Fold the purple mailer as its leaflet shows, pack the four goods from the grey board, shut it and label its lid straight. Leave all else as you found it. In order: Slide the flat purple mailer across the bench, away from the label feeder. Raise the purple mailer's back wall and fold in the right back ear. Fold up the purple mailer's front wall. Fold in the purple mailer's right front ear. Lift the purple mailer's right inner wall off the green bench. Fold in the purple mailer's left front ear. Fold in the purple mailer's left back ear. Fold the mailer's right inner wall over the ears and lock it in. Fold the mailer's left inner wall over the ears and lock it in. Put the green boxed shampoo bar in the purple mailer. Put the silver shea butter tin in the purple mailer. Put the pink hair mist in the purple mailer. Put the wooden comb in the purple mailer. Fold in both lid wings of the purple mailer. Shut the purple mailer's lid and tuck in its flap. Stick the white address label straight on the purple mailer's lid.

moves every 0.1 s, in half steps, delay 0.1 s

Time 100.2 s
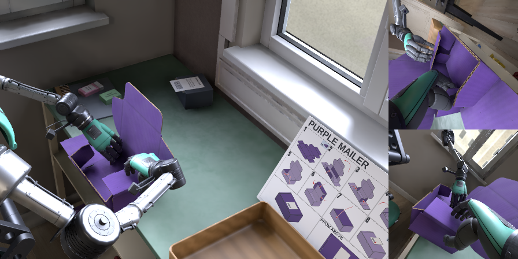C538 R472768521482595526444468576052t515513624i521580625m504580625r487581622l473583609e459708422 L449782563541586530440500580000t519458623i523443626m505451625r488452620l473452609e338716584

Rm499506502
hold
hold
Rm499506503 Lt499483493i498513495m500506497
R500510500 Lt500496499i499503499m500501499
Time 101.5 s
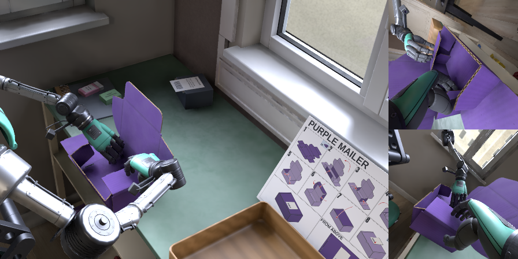C538 R473768521482595526444468576054t515513624i521581625m503584626r487581622l473583609e459708422 L449782563541586530440500580020t518471624i522433626m505438625r488439621l472438609e338716584

Lt498518501i499484500m499482501r500481501l499480500
Rm500499500 Lt499516501i499484500m500482500r500484501l500483499
Lt500511500r500486500l501490499
Rm500498500 Lt500505500
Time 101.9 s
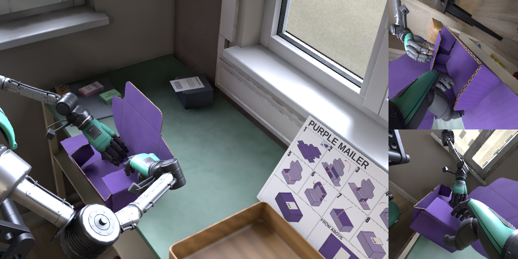C538 R472768522481595526444468576054t515513624i521581625m503583626r487581622l473583609e459708423 L449782563541586530440500580065t515494625i521413626m504415626r488416622l472413609e338716584

Lt500500499l501498499
Rm500497501 Lt500499500l500498499
Rm501497501
Rm501496501 Ll500500501
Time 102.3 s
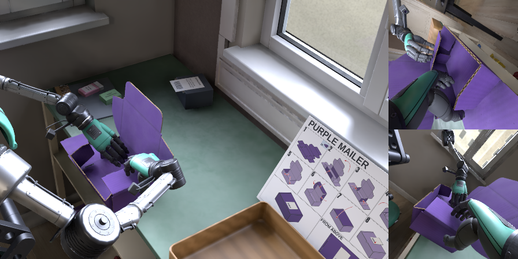C538 R472768522482595526444468576053t515513624i521581625m503583625r487581622l473583609e459708423 L449782563541586530440500580070t515496624i521411626m505411625r487410622l473409608e338716584

L500500500499500502500
Rm500495500 L500500500496502507500l500500501e515484514
Rm500495500 Le520474524
Le519472524
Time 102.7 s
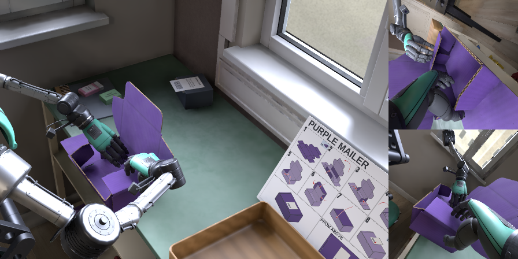C538 R472768522482595526444468576053t515513624i521581625m504582626r487581622l473583609e459708423 L449782563539588528441500581070t515496625i521410626m505411625r487410622l473410609e339715585

Rm501494500 Ll500499500e513476520
L500500500499500502500l500501501e514474518
Rm500493499 L495490497l501500500e504478516
Rm500493499 L487470494l500499500
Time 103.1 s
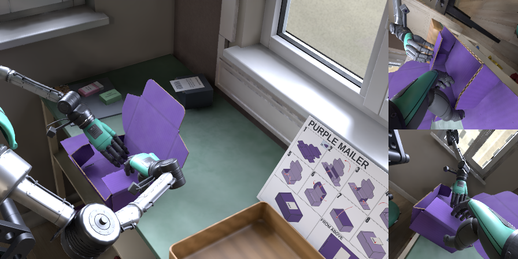C538 R472768522482595526444468576053t515513624i521581625m504583626r487581622l473583609e459708423 L449782563538588528441499581070t515496625i521411626m505411625r487410622l472409609e342710589

Rm500492499 L482446491l500499500
L484424490
L487430486497492497500
Rm501492499 L484458481489478493500
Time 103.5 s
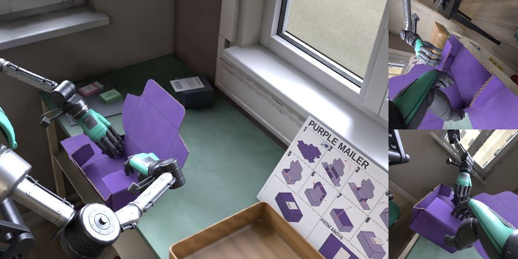C538 R472768522482595526444468576053t515513624i521581625m504582625r487581622l473583609e459708423 L446769562538588528441500580070t515496625i521411626m505411625r487410622l473409608e338705593

Rm501491499 L481480478486468492500
L481484478484466491500
L481486478484466490500
L481486476484466490500
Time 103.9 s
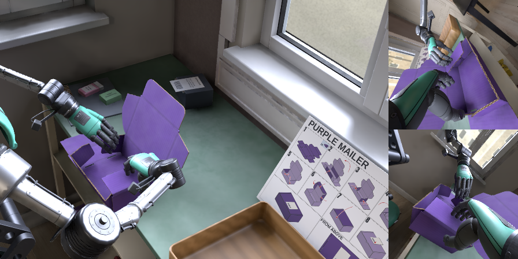C538 R472768522482595526444468576053t515513624i521581625m504582625r487581622l473583609e459708423 L442764557537589527423513563070t515496625i521410626m505411625r487410622l473409608e329708589

Rm500491499 L481486476484466490500
L481484476486466490500
L481486476486464490500
Rm501491499 L481486476486464490500
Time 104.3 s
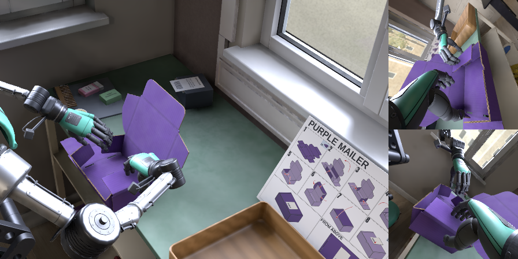C538 R472768522481595526444468576052t515513624i521581625m504581625r487581622l473583609e459708423 L438762552537589526413523543070t515496625i521410626m505411625r487410622l473409608e322713584

L486488476484466490500
Rm501490499 L488490474484466490500
L492494475486466492500
L495496474486466492500
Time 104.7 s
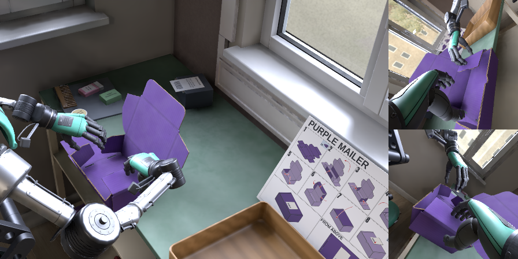C538 R472768522482595526444468576052t515513624i521581625m504581625r487581622l473583609e459708423 L435759547537590525407533517070t515496625i521410626m505411625r488410622l473409608e315722571

L500500471486466490500
L502504469486464490500
L504506468486464490500
L504506468484466490500
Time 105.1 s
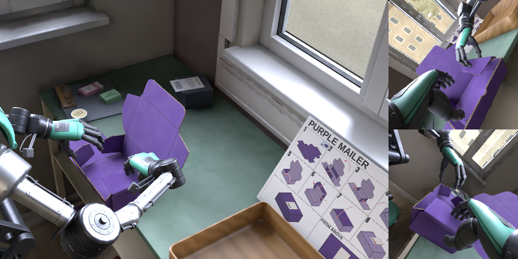C538 R472768522482595526444468576052t515513624i521581625m504580625r487581622l473583609e459708423 L434760541536590525409540490070t515496625i521410626m505411625r487410622l473409608e312730553

L504506468484466490500
L504506468486466490500e510512418
L511514468486466492500e518510432
Rm500492499 L518526465486468492500e527510445
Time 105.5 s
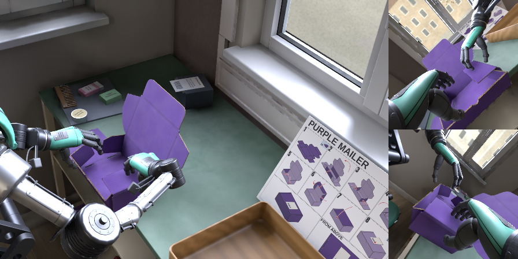C538 R472768522482595526444468576052t515513624i521581625m504580625r487581622l473583609e459708423 L435761534537590524418543464070t515496625i521410626m505411625r488410622l473409608e313734533

L531540471489478495500e544514476
L548552482e561520518
L556546500498498501500e567518543
L552524516497500505500e562512548
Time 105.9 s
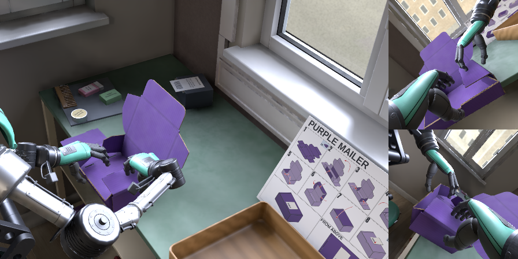C538 R472768522482595526444468576052t515513624i521581625m504580625r487581622l473583609e459708423 L444771529536590523424543450071t515496625i521410626m505411625r488410622l473409608e325738531

L534504519e542506536
Rm501497500 L518500511t501498500e520502518
Rm501501501 Lt502496500
Rm501502501 Lt503494500
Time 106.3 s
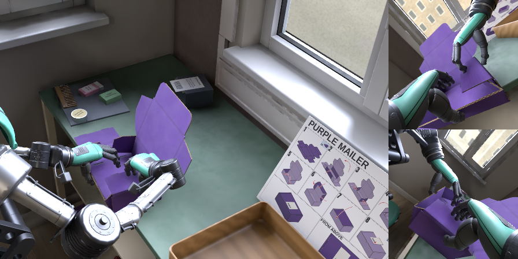C538 R473768522482595526444468577049t515513624i521581625m504573624r487581622l473583609e459708423 L448771532534591522423540450075t513500624i521410626m505411625r488410622l473409608e331739535

Rm500503501 Lt503494501
R501504498498500499500m500504502
Rm500505502 Lt503495501
Rm500506502
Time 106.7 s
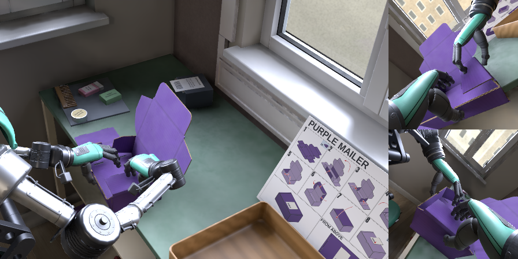C538 R473769521482595526444469577050t515513624i521581625m504576624r487581622l473583609e459708423 L448771532534591522423541450071t514496625i521410626m505411625r488410622l473409608e331739535

R501504498498502499500t500503500i500497500m500498501r500497500l500498500 Lt503496500
R501508496494510492500t500505500i500495500r500495500l500496500
R502512494490516483500m500495500r500495500
R502514494489520478500t500499501i500495501m499495500r500495500l500496500 L500498500
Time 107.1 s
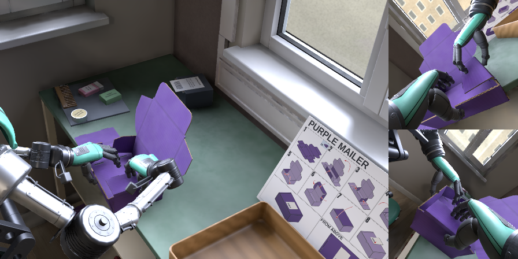C538 R473769521487596524446473580047t515515624i521577625m505577625r487578622l473580609e459707421 L448771532534591522423541450069t515494624i521410626m505411625r488410622l473409608e331739535

R504514493489520478500i500496501r500495500l500496500
R504518493491514479500i500495500m499495500r500495500l500496500 Lt501500500
R503524495493506480500i499493500m500494500r500494500l499496500 Lt500501500
R505528495494504478500m500494500r500494500l499496500 Lt499502500
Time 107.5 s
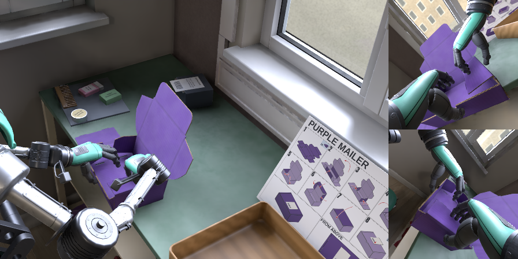C538 R473769521503598521452483586046t515514625i522575626m504574626r487571622l473576609e460704416 L448771532534591522424541450067t517493624i521410626m505411625r488410622l473409608e331739535

R506534493492504477500i499494500m500494500r500494500l500496500 Lt498502500
R507540489492504477500i500493499m500493499r500494500l500495500
R509544488492504475500i500494500m501493499r500494500l500495500 Lt499501500
R510548486490504475500i500495500m501493499r500494500l500495500
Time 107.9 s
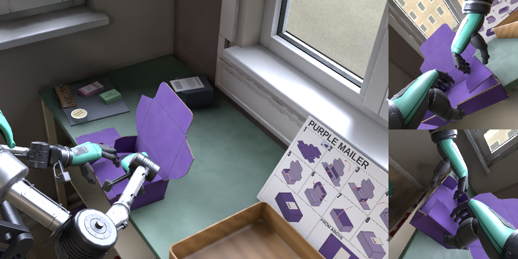C538 R473769522517596522452489587043t515513625i521574625m503568626r487564622l472570609e460703414 L448771532535591522424541450069t515495624i521410626m505411625r488410622l473409608e331739535

R513554483491504473500m500494500r500494500l500494500
R513562481494506467500m500494500r500494500l500494500
R514568479499506465500i501497501m500494500r500494500l500494500
R508504502499500502500i502498501m500494499r500494500l500494500
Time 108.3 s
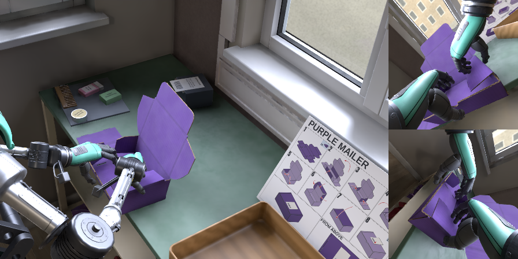C538 R472769522535590526452493588041t514511625i519572624m504563626r487556622l472563609e459702411 L447771532535591522424541450070t515495625i521410626m505411625r488410622l473409608e331739535

R505502503495498511500m500493499l500494500
R506506508495500503500i503497501m501493499l500494500
Ri501496500m500495500l500495500
Ri500496500m500495500 L496498499
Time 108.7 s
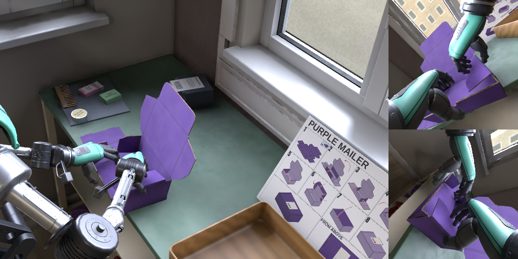C538 R473769523534590527452491587039t515510625i521571625m504557626r487551622l472555610e459702410 L449771532534591522423541450070t515495625i521410626m505411625r488410622l473409608e331739535

Ri500494500m500494500
Rm501495499
Rt500516499i500501500m500516499r500518500l499514500
R504512493t500519499m500520498l500518500
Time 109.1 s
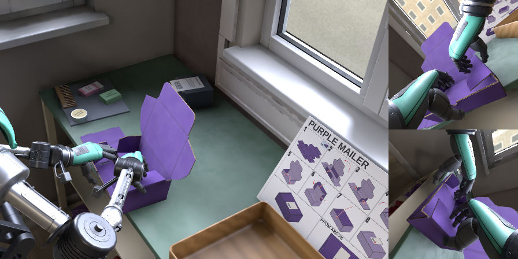C538 R473769523535590527452492587038t515509625i521569626m504554626r487552622l472554610e459702410 L448771532534591522424541450070t515495625i521410626m505411625r488410622l473409608e331739535

R503514495t500521498m501519498r501514500 L502500501
Rt501519498i501497499m501506500r501507499l501508499 L510502503500502500500
R501512498t502518498m500499501 L520502503500506500500
Rt502514498i501495499m500501501r500500499l500499500 L524504504500506500500e520500518
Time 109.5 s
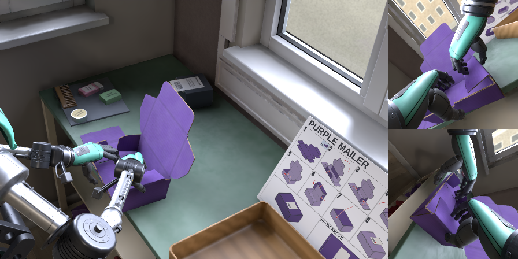C538 R473769522535590527452492588041t514520625i520578626m504573625r488570621l473572609e459702410 L450771532535591522423541452070t515495625i521410626m505411625r488410622l473409608e332739536

Rt502516497i501490499m500500499r500498500l500499500 L521502506500506500500e522498525
Rt503522495i501486498m500498499 L519502505e522498527
Rt503528492i500482497m500495498 L521498508e521498520
R500510500t504533490i500479496m500495499 L522498510498502499500
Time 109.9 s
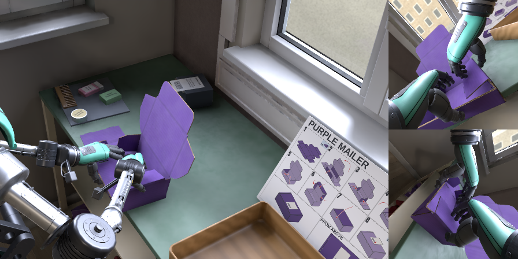C538 R473769522535590527453492588039t514521625i520579626m504572624r488569621l473571609e459701410 L453772532535591521421541454074t513500624i521410626m505411625r488410622l473409608e335739540

Rt504530490i501480496 L520498510t503494501
Rt504526492i501481497m500499500 L515498506t506492501
Rt504521493i501483497m500501500 Lt506491501
Rt503517495i501485497m500502500 Lt507490501
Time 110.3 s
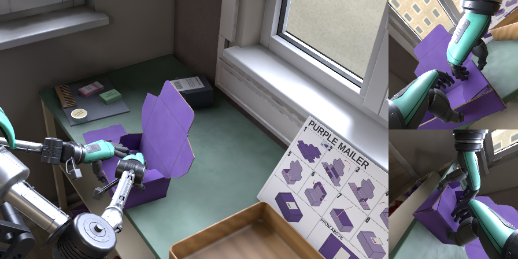C538 R474770522534590527453492588032t513526624i519579626m504568624r488569621l473571609e459701410 L456771534535592520421540454075t511501624i521410626m505411625r488410622l473409608e338739542

Rt503514496i502486498m500503501
Rt503513497i502487499 Lt505496501i500503500m499504500r500504500l500505501
R500508494t503515496i502487498 Lt504498501i500508500m499509500r500509500l500511501
R500510492t503516496i502486498 Lt503498501i500511500m500512500r500512500l500512500
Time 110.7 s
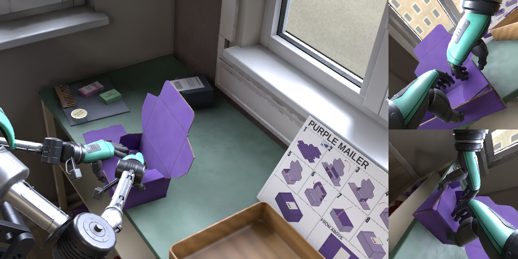C538 R474769522535590527453492588034t513525624i519578626m504571624r488569621l473571609e459702410 L456771534535592520421540454073t512500624i521412626m504413625r488412622l473412609e338739542

R500510492 Lt503498501i500511500m500511500r500511500l500508500
Rt503517496i501485498m500499500 Lt503499501i500504500m500505500r500505500
R497510495t503518495i501484498 Lt503498501m500500499r500504500l500502500
R497508497 L493490502t503489501i500503499m500501499r500504500l500503500
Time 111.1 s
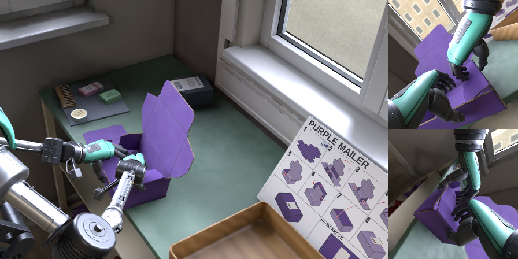C538 R474770522535590527453492588033t514527624i519579626m504570625r488569621l473571609e459701410 L457771534535591520421540454063t512502624i521423626m504424625r488424622l473423610e338739542

Rt503516496 L473462509t503476500i500510498m500504499
L457438522502502501500t503466498i500515497m500507499
Rt503515496i501485498m500501500 L461428537503510503500t502470497
L475440545507520506500t500502499i500494501m500498501r500498500l500498500
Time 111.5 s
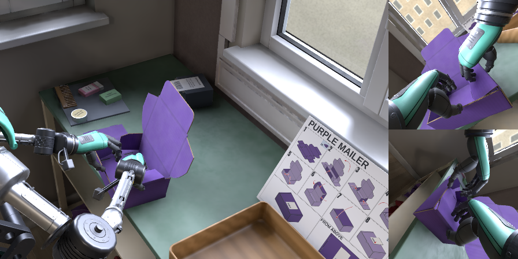C538 R474770522534590527452492588033t514527624i519580626m504570624r488569621l473571609e459701410 L451763537535591520420541456029t515476624i521435623m504429624r488428622l473425610e334738544

Rt502513497 L491464541509528506500t499509501
Rt502514496 L501486535511534507500t499510501i500491502r500498500e492470583
L504494532512536507500
Rt502515496 L504496532512538509500
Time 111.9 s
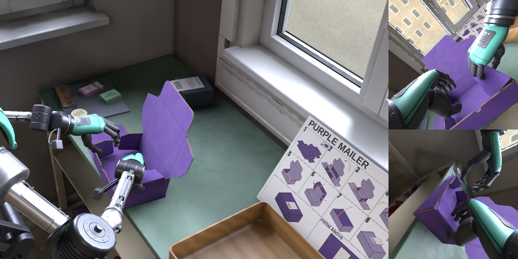C538 R474770522534590527452492588033t514527624i519580626m504571625r488569621l473571609e459701410 L449756545535592519411539476039t515480624i521426625m504426625r488425622l473423610e330733558

L504498532510538509500
Rt502516496i501484498m500499500 L504498532510538509500
L504498532510536509500
L504498532510536509500
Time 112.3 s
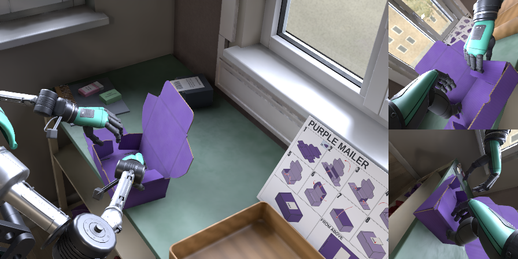C538 R474770522534590527452492588033t514527624i519580626m504570624r488569621l473571609e459701410 L450756552534592517406534504039t515480624i521426625m504426625r488425622l473423610e331724574

Rt502515496i501485498 L504498532510536509500
L504498532510538509500
Rt502513496i501486498m500501500 L504498532510538509500
Rt502513497 L504498532510536509500
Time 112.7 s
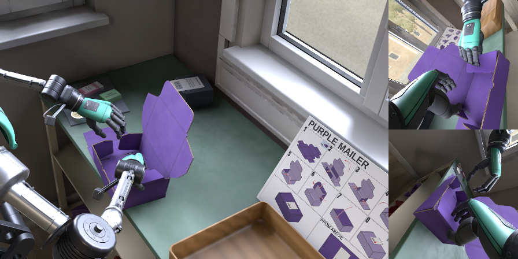C538 R474770522534590527452492588033t514527624i519580626m504570624r488569621l473571609e459701410 L451755558533593515409527531039t515481624i521426625m504426625r488425622l473423610e333713586

L504498532510536509500
Rt502515496i501485498 L504500530510536509500
Rt502516496 L509502529510538509500
L512506526510538509500
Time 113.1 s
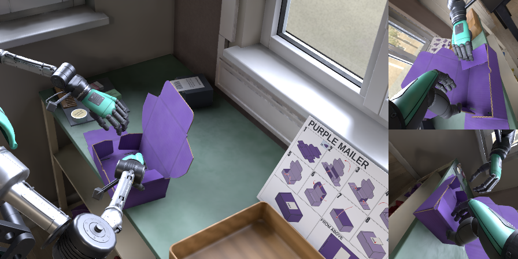C538 R473770522534590527452492588033t514526624i519579626m504571625r488569621l473571609e459701410 L452755565531594515419518555039t515481624i521426625m504426625r488425622l473423610e337702594

Rm500499500 L517510523510538509500
L518514519510538509500
L520514518511538507500
L520514518511538507500
